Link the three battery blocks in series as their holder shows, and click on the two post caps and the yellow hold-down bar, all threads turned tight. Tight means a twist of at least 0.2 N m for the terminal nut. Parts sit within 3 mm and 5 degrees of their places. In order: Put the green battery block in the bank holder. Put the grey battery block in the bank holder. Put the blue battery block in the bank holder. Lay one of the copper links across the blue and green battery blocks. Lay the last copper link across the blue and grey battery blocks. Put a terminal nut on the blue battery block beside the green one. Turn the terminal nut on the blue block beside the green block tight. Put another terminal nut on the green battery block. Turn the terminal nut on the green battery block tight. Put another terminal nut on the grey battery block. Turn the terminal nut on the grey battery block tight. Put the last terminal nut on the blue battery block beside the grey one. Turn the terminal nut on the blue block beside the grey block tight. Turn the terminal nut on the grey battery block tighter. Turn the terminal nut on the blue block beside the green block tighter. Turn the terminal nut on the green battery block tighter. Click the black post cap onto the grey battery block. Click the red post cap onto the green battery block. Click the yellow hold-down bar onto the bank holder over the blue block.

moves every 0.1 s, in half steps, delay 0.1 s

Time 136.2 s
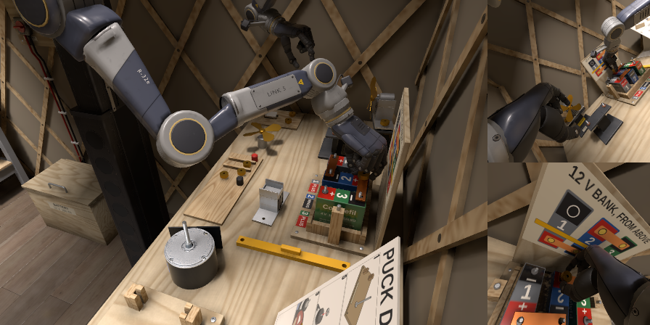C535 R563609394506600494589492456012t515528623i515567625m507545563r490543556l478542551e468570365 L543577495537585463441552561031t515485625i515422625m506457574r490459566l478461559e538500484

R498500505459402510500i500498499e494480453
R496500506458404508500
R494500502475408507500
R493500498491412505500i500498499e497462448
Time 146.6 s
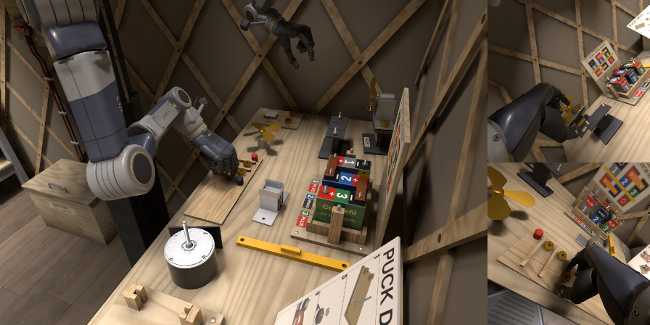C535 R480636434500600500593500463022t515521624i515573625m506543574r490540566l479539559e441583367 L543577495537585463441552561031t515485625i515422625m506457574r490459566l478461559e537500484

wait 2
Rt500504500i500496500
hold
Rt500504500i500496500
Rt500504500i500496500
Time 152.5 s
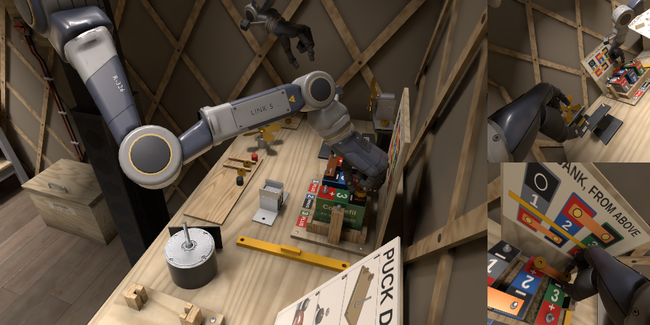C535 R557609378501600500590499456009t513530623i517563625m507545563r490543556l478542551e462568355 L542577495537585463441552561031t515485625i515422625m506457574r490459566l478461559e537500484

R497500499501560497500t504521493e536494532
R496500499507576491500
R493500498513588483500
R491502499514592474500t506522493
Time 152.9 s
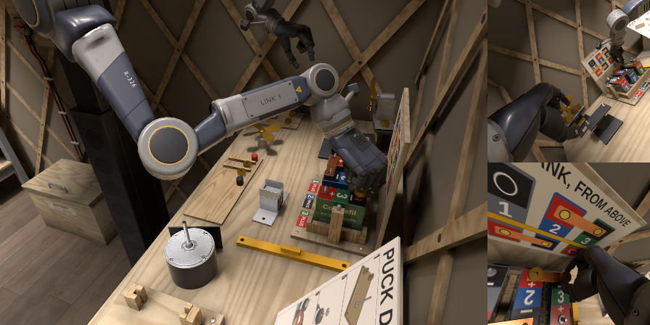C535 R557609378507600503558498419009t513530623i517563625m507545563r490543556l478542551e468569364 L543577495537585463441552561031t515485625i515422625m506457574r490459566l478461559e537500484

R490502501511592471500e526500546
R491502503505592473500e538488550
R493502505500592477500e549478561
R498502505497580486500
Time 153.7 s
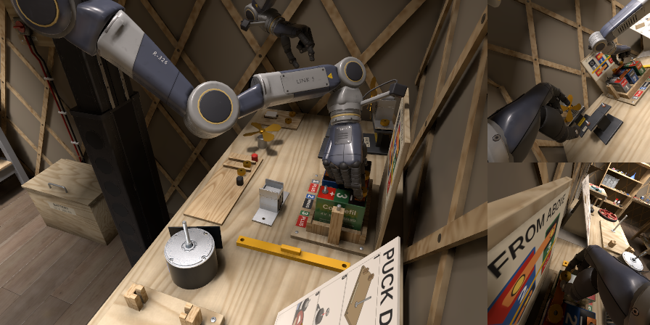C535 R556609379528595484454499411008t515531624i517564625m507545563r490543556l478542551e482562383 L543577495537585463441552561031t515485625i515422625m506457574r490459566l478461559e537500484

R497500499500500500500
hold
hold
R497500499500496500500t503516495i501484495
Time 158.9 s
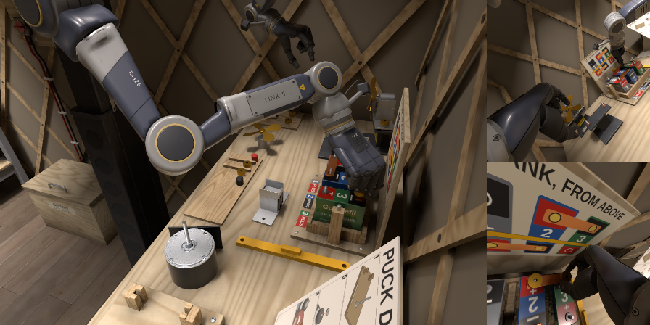C535 R557609379512599504540499408009t515530624i515564625m506544563r490542556l478542551e470569366 L543577495537585463441552561031t515485625i515422625m506457574r490459566l478461559e537500484

R490500501506602468500e536492555
R492500503502598474500e547480564
R497500503499584485500e553466562
R499498503500564494500
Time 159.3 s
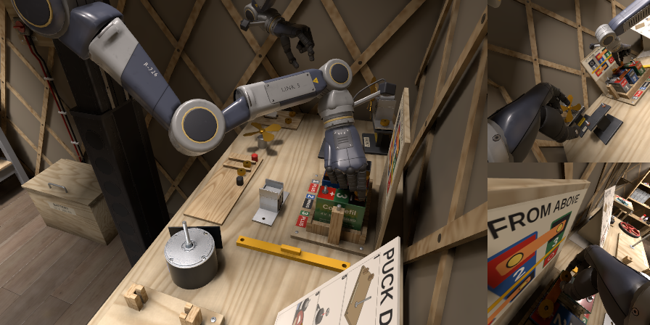C535 R556609379529595490469499405009t515530624i515564625m506544563r490542556l478542551e479565378 L543577495537585463441552561031t515485625i515422625m506457574r490459566l478461559e537500484

R496498501499536498500
hold
R497498499
hold
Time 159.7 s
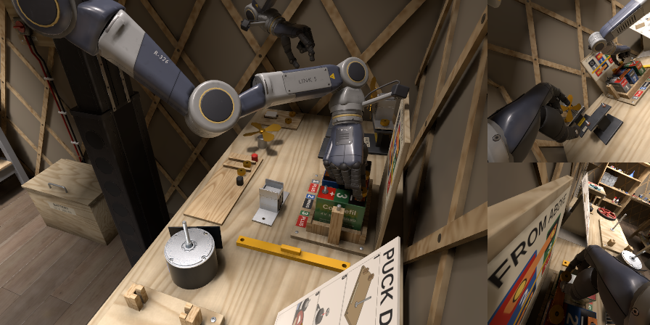C535 R556609379527595485454499411009t515530624i515564625m506544563r490542556l478542551e483562383 L543577495537585463441552561031t515485625i515422625m506457574r490459566l478461559e537500484

hold
R497498499500498500500t501509498i501491498r500501500
R497498499500490500500t500503499i500497499
R497498497502464499500t500499500i500501500r500499500
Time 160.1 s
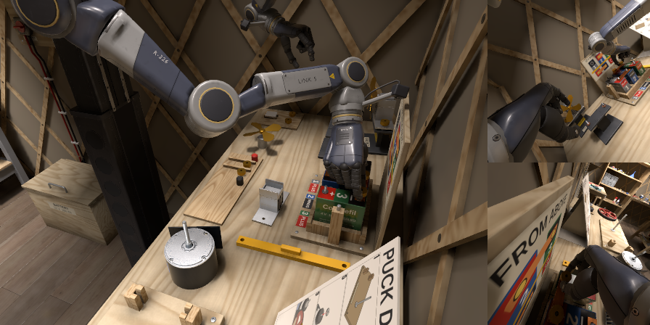C535 R557609379527595486458499409010t515529624i515564625m506544563r490542556l478542551e482562382 L543577495537585463441552561031t515485625i515422625m506457574r490459566l478461559e537500484

R496498495501436502500t500497500i500502500r500499500
R498498494498414513500i500502500
R501498496496402527500e461512437
R501498497486400532500t500499500m500500502r500500501l500499501
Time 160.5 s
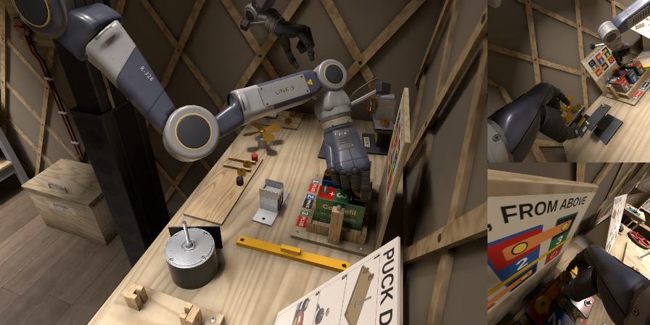C535 R556609379521598502517498402014t515527624i515567625m506544563r490541556l478542551e471569369 L542577495537585463441552561031t515485625i515422625m506457574r490459566l478461559e537500484

R504498499476398527500t500499500m500499506r500499504
R501500502479398518500m500498507r500499503l501498505e460502446
R498498501484398510500i500501500m500500507r500499506l501499504
R496498501480398509500e456492441
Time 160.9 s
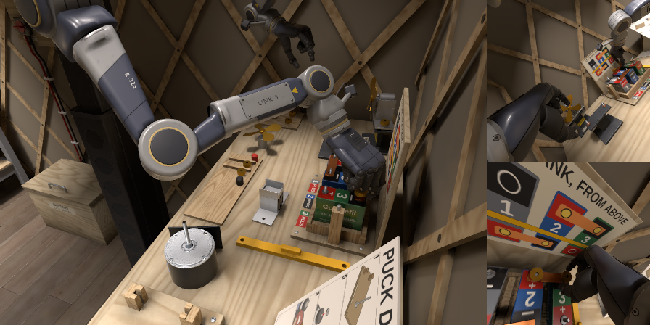C535 R557609379506600496582492443014t515526624i515568625m506543570r490540560l479540555e463569357 L543577495536585463441552561031t515485625i515422625m506457574r490459566l478461559e538500484

R497498503472398510500m500501504l500500502
R498498505463400511500r500500502e490464446
R498500505458402508500r500500502l500500502
R494500502470408506500r500500502
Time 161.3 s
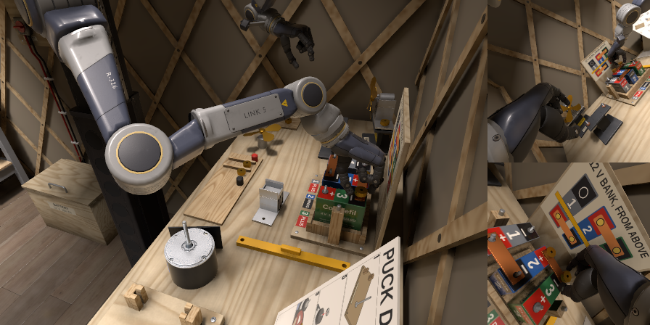C535 R557609379510596474598495518015t515526624i515569625m507543574r490540564l478540557e459562346 L543577495537585463441552561031t515485625i515422625m506457574r490459566l478461559e537500484

R494500500487416506500r500500502l500500502e499444449
R494500496496422506500
R495498493499428503500
R498496494503434501500
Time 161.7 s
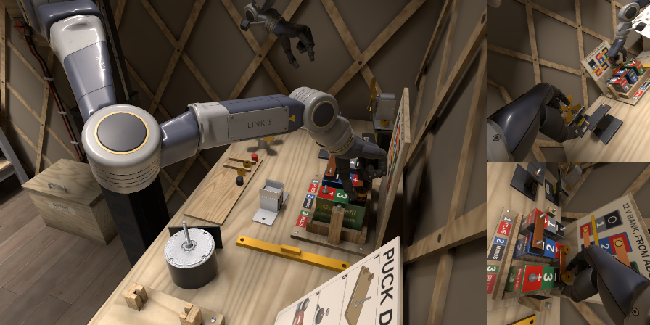C535 R556609379522595477570501571015t515526624i515569625m507543574r490540566l478540559e459551337 L543577495537585463441552561031t515485625i515422625m506457574r490459566l478461559e537500484

R498496494502434499500
R497498497500432500500l501499501
R498498501502444499500
R499496503502470499500
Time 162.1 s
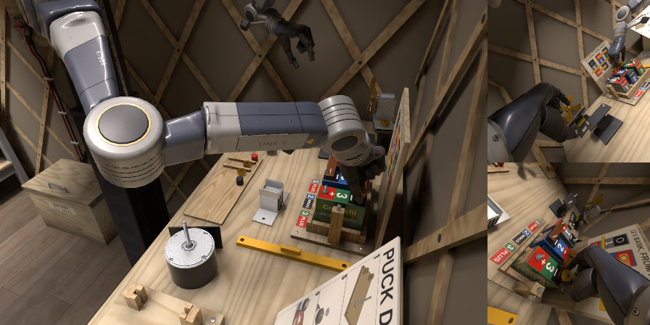C535 R557609378529595490531500595015t515526624i515569625m507543574r490540566l479539560e463551339 L543577495537585463441552561031t515485625i515422625m506457574r490459566l478461559e537500484

R496498501500490500500
hold
hold
Rt500504500i500495500
R497500499500502500500
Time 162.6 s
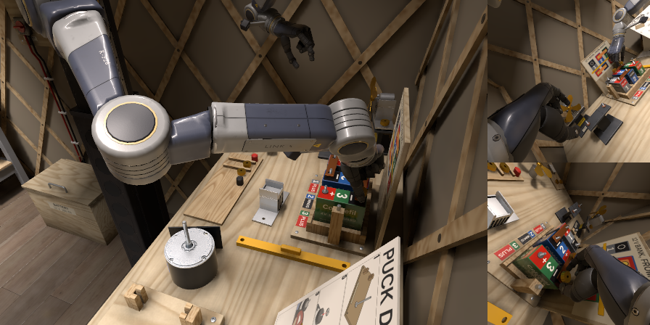C535 R556609379530595492526500597015t515526624i515569625m507543574r490540566l479539560e463551339 L543577495537585463441552561031t515485625i515422625m506457574r490459566l478461559e537500484

Rt500504500i500495500
R496498501500504500500t500499500i500499500
R496498501500512500500t501504499i501494498r500500499l500500499
R498500501500522500500t501509498i502490497m500500497r500500497l500500498
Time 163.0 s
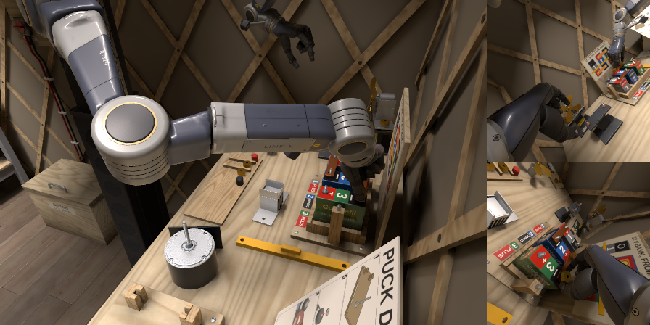C535 R556609379529595491529500596011t515528624i515566626m507543574r490540566l479539560e462551339 L543577495537585463441552561031t515485625i515422625m506457574r490459566l478461559e537500484

R498500501500542500500t501512497i502487496l501500497e487494487
R499500503500560500500m500500497r500500497e481508494
R499500503499568498500t502511497m500500497r500500497l501501497e479538514
R499498503499572498500m500500497r500500497e488546525
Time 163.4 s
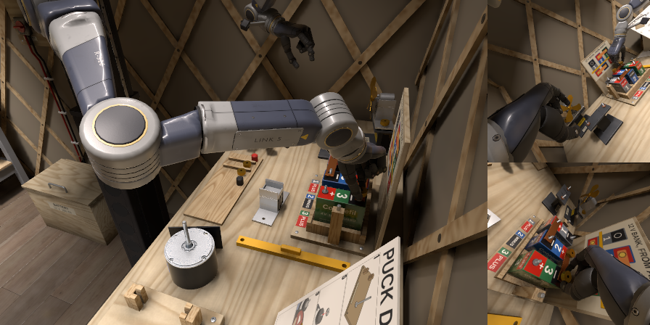C535 R556609379524595481561501580009t514530624i516564625m507544571r490540563l479539557e458554338 L543577495537585463441552561031t515485625i515422625m506457574r490459566l478461559e538500484

R501498502500576500500m500500497r500500497l500500498
R503498501504584501500m500500497r500500497l500500498
R504498499510590503500
R502496495526596502500m500500497r500501498l500501498
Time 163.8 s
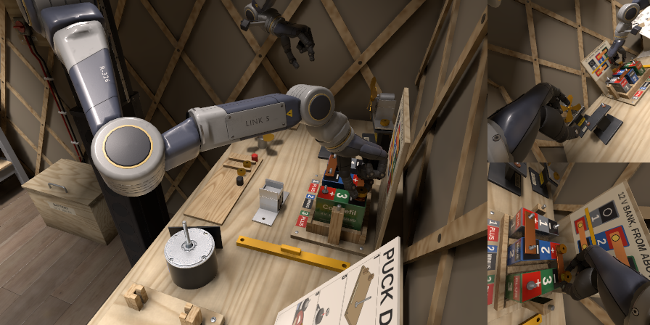C535 R557609379509596473595500531009t514530624i515564625m507544567r490540559l479539554e460563347 L543577495537585463441552561031t515485625i515422625m506457574r490459566l478461559e537500484

R501496491540600499500e515526543
R497498491537602496500e518518540
R495498493525602492500t502511497m500501498r499501499l500501499e528512545
R494498496517602488500e534506550
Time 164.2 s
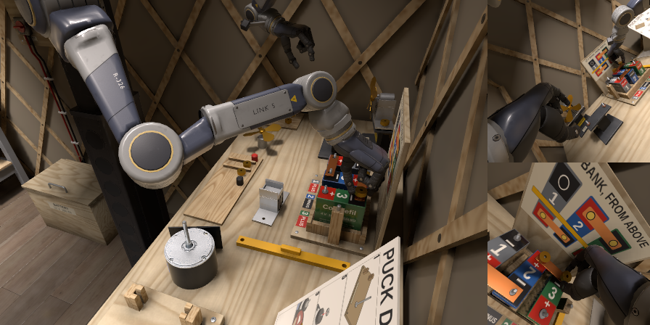C535 R557609379498600497590500457009t515530624i516564625m507544564r490540558l479540552e464568357 L543577495537585463441552561031t515485625i515422625m506457574r490459566l478461559e537500484

R493498498514600487500
R493500498514600478500r500501499l500501499
R491500499513602470500
R490500501508602468500e535494553
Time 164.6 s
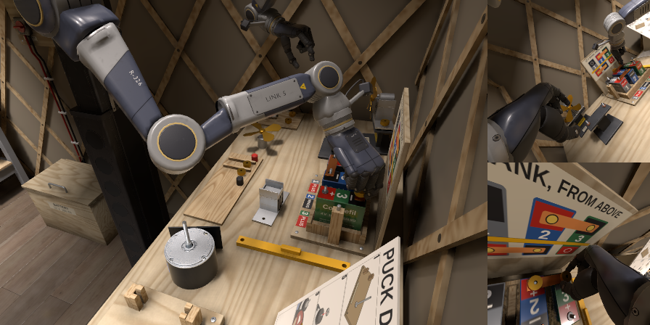C535 R557609379514599504534499406009t515530624i516564625m507545563r490542557l478542551e470569368 L543577495537585463441552561031t515485625i515422625m506457574r490459566l478461559e538500484

R491500503501600472500r500502499e547480558
R495500504499586484500
R497500503500570494500
R496498501499542498500
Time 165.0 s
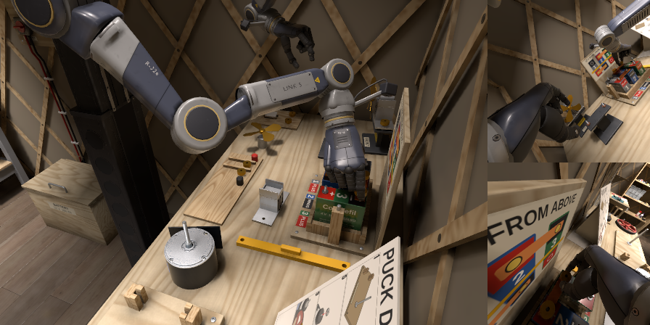C535 R556609379529595489466499406009t516530624i516564625m507545563r490543556l478542551e481563381 L543577495537585463441552561031t515485625i515422625m506457574r490459566l478461559e537500484

hold
hold
hold
hold
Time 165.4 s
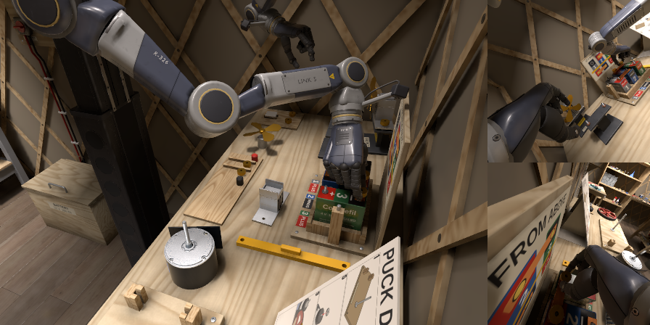C535 R556609379527595485455499411010t515529624i516564625m507545563r490543556l478542551e482562383 L543577495537585463441552561031t515485625i515422625m506457574r490459566l478461559e537500484

R497498499500498500500t501507498i501494498
R497498499500490500500t500501500i500499500
R497498497502464499500t500499500i500501500
R496498495501436502500t500497500i500502500
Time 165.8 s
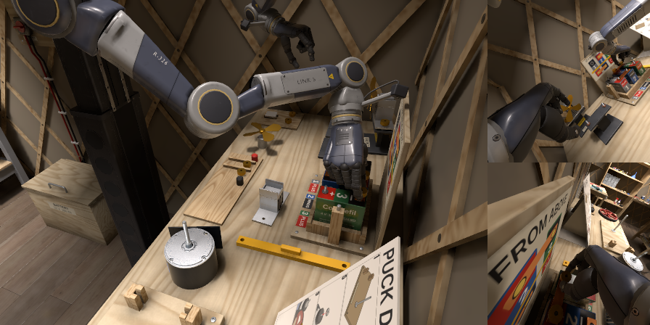C535 R557609379528595487461499408011t516529624i515565625m507545563r490543556l478542551e479565380 L543577495537585463441552561031t515485625i515422625m506457574r490459566l478461559e537500484

R498498494498416513500e451528437
R501498496496404527500
R503498497486400532500m500500502r500499501l500499501
R504498501476398529500t500499500i500501500m500499506r500499502e474496448
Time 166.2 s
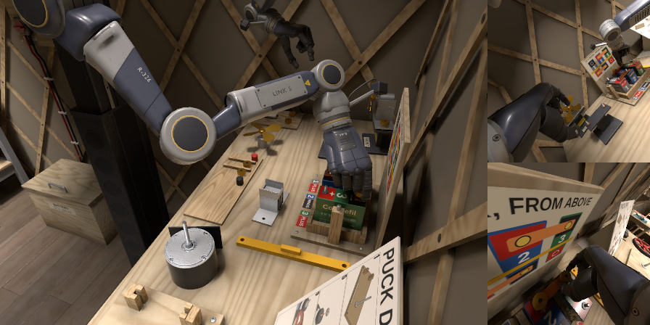C535 R556609378517598502526497403014t516526624i515567625m507545563r490543556l478542551e470569367 L542577495537585463441552561031t515485625i515422625m506457574r490459566l478461559e537500484

R501498502479398518500m500498507r500498506l501498505
R498498501484398510500m500499507r500499504l501499504e448504440
R496498501482398508500i500501500m500500502r500499506l501499506
R496498501474398509500m499500502r500499505e472478444
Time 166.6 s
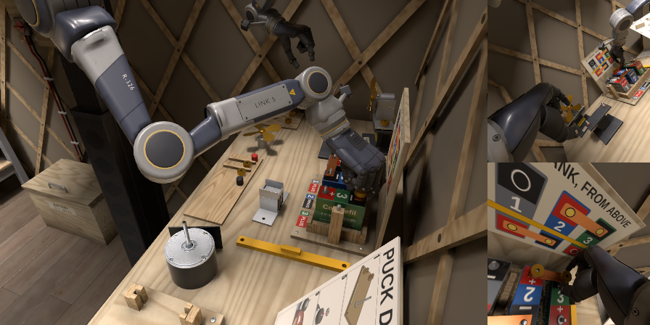C535 R557609379505600494587492451014t516526624i515568625m507543571r490541561l478540555e461569355 L543577495536585463441552561031t515485625i515422625m506457574r490459566l478461559e538500484

R498500505461400509500m499500502r500498503l500499503
R498500505456402509500r500500502
R497500503470408506500m500500502r500500501l500500501e501448447
R496500499487416506500m500501502
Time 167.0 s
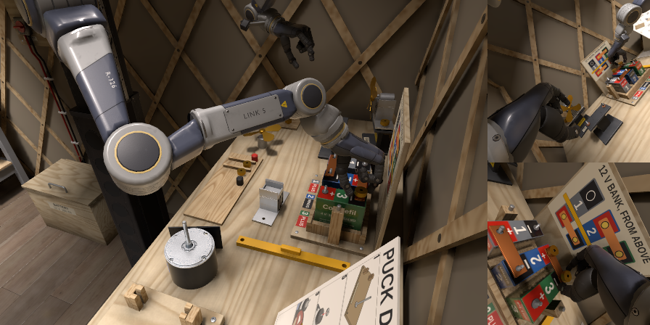C535 R557609379511595472596497527015t516526624i516569625m506543572r490540565l478539559e459560343 L543577495537585463441552561031t515485625i515422625m506457574r490459566l478461559e537500484

R494498494498422505500
R495496493501428502500
R496496495501434502500
R496498495501434502500
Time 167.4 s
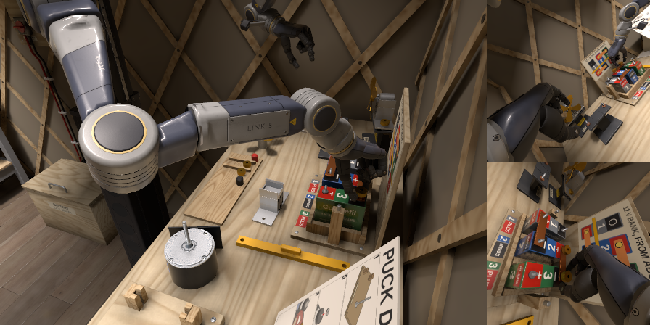C535 R556609379523595479566501575015t516526624i516569625m506544574r490540566l478539559e459551336 L543577495537585463441552561031t515485625i515422625m506457574r490459566l478461559e537500484

R499498496502432499500
R500496500502444499500
R497498503502470499500
R496498501
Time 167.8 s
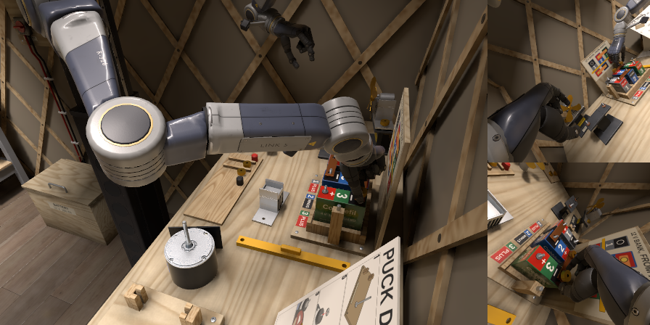C535 R557609379529595491529500596016t516526624i516569625m506544574r490540566l478539559e463551339 L543577495537585463441552561031t515485625i515422625m506457574r490459566l478461559e537500484

hold
hold
Rt499504500i499496500
hold
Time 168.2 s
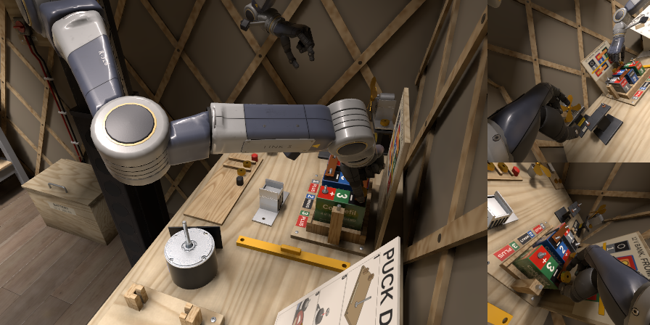C535 R556609379530595492527500596015t516526624i516569625m506544574r490540566l478539559e463551339 L542577495537585463441552561031t515485625i515422625m506457574r490459566l478461559e537500484

R498498501500502500500t500504500i500496500
R498498501500504500500t500501500i500495500
R498498501500512500500t501503499i501496499
R498500501498522501500t501508498i501492498m500500497r500500498l501500498
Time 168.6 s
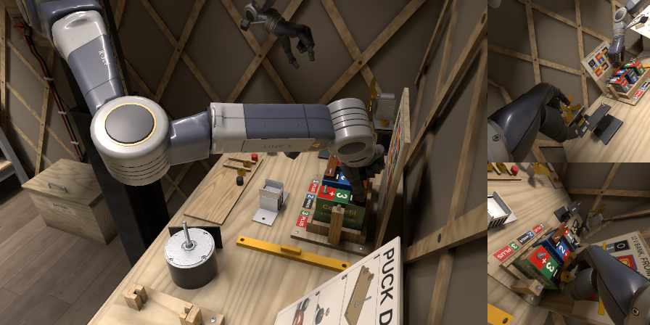C535 R557609379529595491530500595011t515528624i515565626m506544574r490540566l478539559e462551339 L543577495537585463441552561031t515485625i515422625m506457574r490459566l478461559e537500484

R498500501498542501500t501513496i502489496r500500497
R497500503499560498500t501512497m500500497r500500497l501500497e479512495
R497500503499568498500i502488497m500500497r500500497e479538514
R499498503500572500500m500500497r500500497l500500498
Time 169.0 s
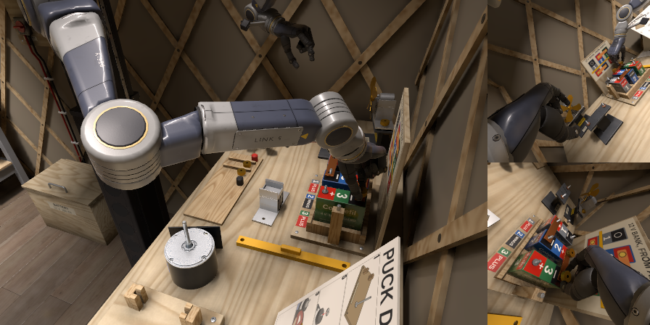C535 R556609379524595480561501579009t514530624i516564625m506544571r490540563l479539557e458555339 L543577495537585463441552561031t515485625i515422625m506457574r490459566l478461559e538500484

R501498502502576499500t503511497i501488497m500500497r500500497l500500498
R503498501504582501500m500500497r500500497l500500498
R502498499510590503500
R502498495526596502500m500500497r500501497l500501498
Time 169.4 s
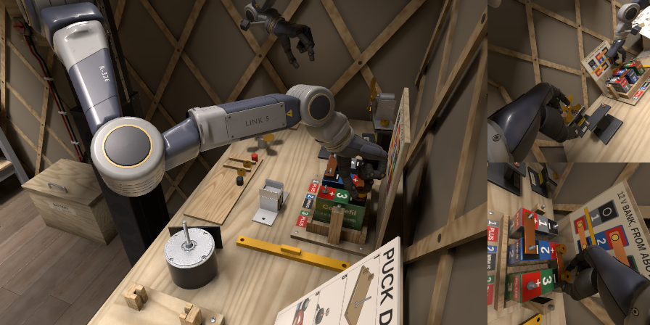C535 R557609379509596473595500531009t515530624i515564625m506544567r490540559l479539554e460562347 L543577495537585463441552561031t515485625i515422625m506457574r490459566l478461559e537500484

R501498491540600499500
R497498492537602496500m500500497l500501498e519520544
R495498493525602492500e530510545
R494500496518600490500m500501498r499501499l500501499e534506550
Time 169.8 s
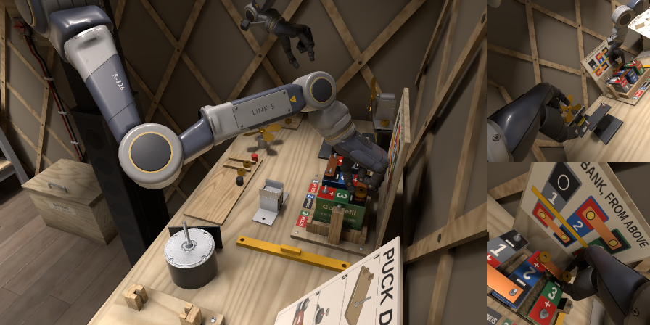C535 R557609379499600497590500457009t515530624i515564625m506544564r490541557l478541552e464568357 L543577495537585463441552561031t515485625i515422625m506457574r490459566l478461559e537500484

R493500498514600487500
R491500499514602478500
R489500499513602470500r500502499e530502549
R490500501506600468500e535492551
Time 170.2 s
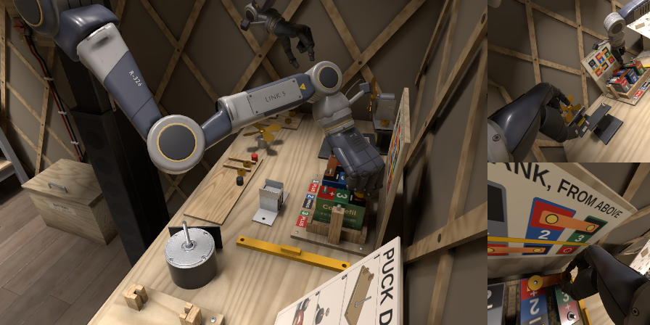C535 R557609379514599504534499406009t515530624i515564625m506545562r490542556l478541551e470569368 L543577495537585463441552561031t515485625i515422625m506457574r490459566l478461559e538500484

R492500503501598472500e547482562
R495500504500588481500e554470564
R497500503500570494500
R498498501500540500500
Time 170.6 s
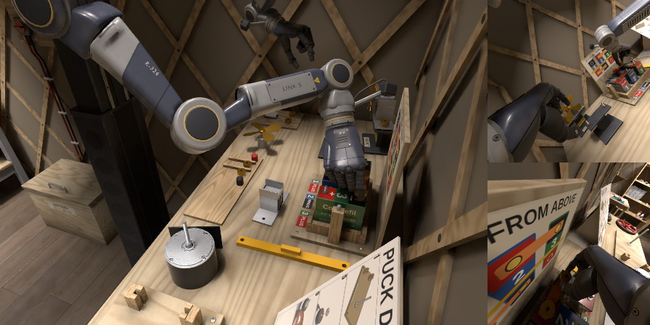C535 R556609379529595489466499406010t515530624i515564625m506545562r490543556l478541551e481563381 L543577495537585463441552561031t515485625i515422625m506457574r490459566l478461559e538500484

R497498499500514500500
hold
hold
R496500499500498500500t502510498i501491498
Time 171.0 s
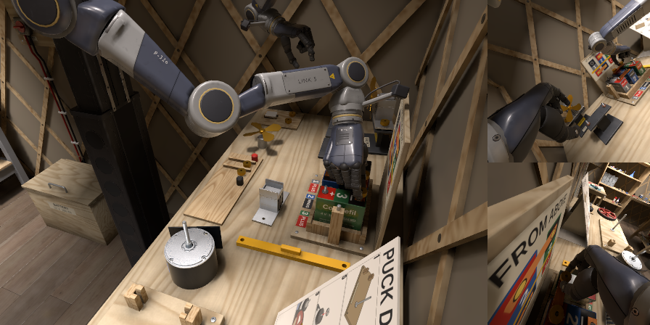C535 R556609379527595485455499411010t515530624i515564625m506545562r490543556l478541551e482562383 L543577495537585463441552561031t515485625i515422625m506457574r490459566l478461559e537500484

R496500499500490500500t501504499i501497499
R497498497500464500500t500499500i500501500
R496498495501436502500t499498500i500502500
R497498492501416515500t499497500i500502500
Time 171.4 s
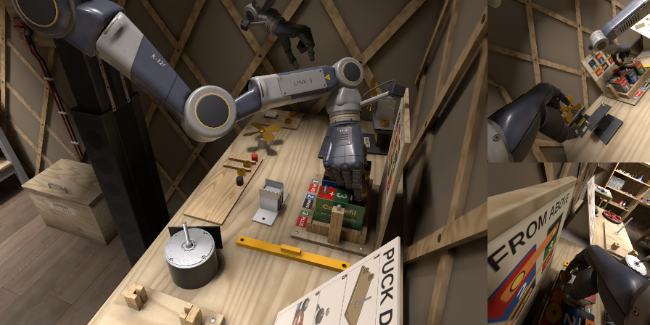C535 R556609379529595491473499404012t516529624i515566625m506545562r490543556l478541551e476567376 L543577495536585463441552561031t515485625i515422625m506457574r490459566l478461559e537500484

R502498493496404527500e461512437
R504498499485398531500
R504498501476398527500m500499503r500498502l500499501
R501498502479398518500m500499505r500498504e462500445
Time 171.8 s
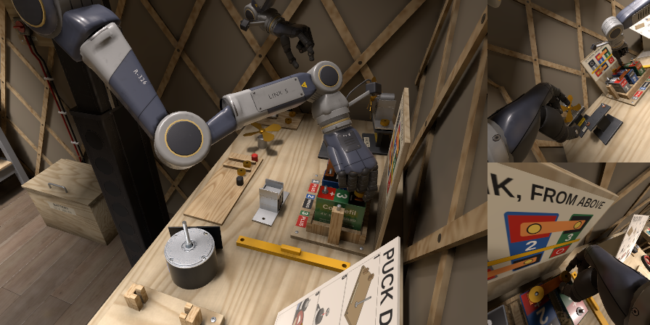C535 R557609379512599500545495411015t515526624i515567625m506545562r490543556l478541551e468569364 L543577495537585463441552561031t515485625i515422625m506457574r490459566l478461559e537500484

R498498501484398510500t500499500m500498507l501498505
R496498501480398509500i500501500m500498505r500499506l501499504e457494443
R497498503472398510500m500498504r500499505
R497498503463400511500m500500502r500499504l500500502e490466446
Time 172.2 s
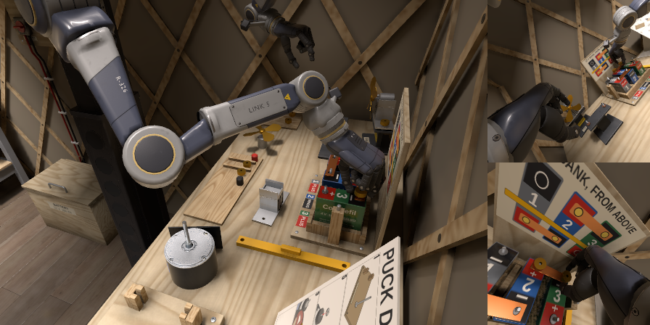C535 R557609379505599490595492470014t515526624i515568625m506542570r490540562l479539556e459568352 L542577495537585463441552561031t515485625i515422625m506457574r490459566l478461559e538500484

R498500505458402508500m500500502r500500502
R497500503470408506500r500500502l500500502e499450449
R494500500487416506500m500501502
R494500496496424506500l500500502
